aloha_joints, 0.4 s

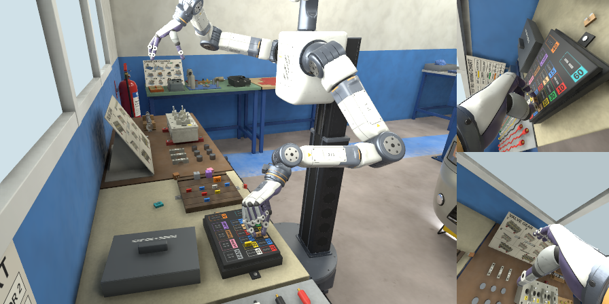R joints 100 24 -69 92 -115 99 -118, 595 -64 1261, 0 0 -100, 100 0 0, 96, tips 15 -12 123, 21 106 124, 4 106 125, -13 107 122, -28 104 102. L joints -28 35 20 116 6 -58 8, 382 540 854, -1 49 -87, -99 -15 -7, 2, tips 14 -37 123, 15 -64 125, 6 -45 63, -10 -43 56, -22 -41 51. Torso joints 763. Base. Camera 579 1133 1352, -17 -90 -39, -98 19 0
[-0.482, 0.613, 0.358, 2.019, 0.101, -1.012, 0.139, 0.02, 0.014, -0.037, 0.123, 0.015, -0.064, 0.125, 0.006, -0.045, 0.063, -0.010, -0.043, 0.056, -0.022, -0.041, 0.051, 1.737, 0.427, -1.210, 1.614, -2.003, 1.724, -2.068, 1.00, 0.015, -0.012, 0.123, 0.021, 0.106, 0.124, 0.004, 0.106, 0.125, -0.013, 0.107, 0.122, -0.028, 0.104, 0.102, 0.763, 0.000, 0.000, 0.000]

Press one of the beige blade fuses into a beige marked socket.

[-0.537, 0.516, 0.399, 2.018, 0.015, -0.835, 0.178, 0.00, 0.022, -0.072, 0.104, 0.025, -0.022, 0.102, 0.006, -0.045, 0.063, -0.011, -0.042, 0.056, -0.021, -0.041, 0.051, 1.738, 0.422, -1.211, 1.609, -2.003, 1.724, -2.069, 1.00, 0.015, -0.012, 0.123, 0.021, 0.106, 0.124, 0.004, 0.106, 0.125, -0.013, 0.107, 0.122, -0.028, 0.104, 0.102, 0.763, 0.000, 0.000, 0.000]
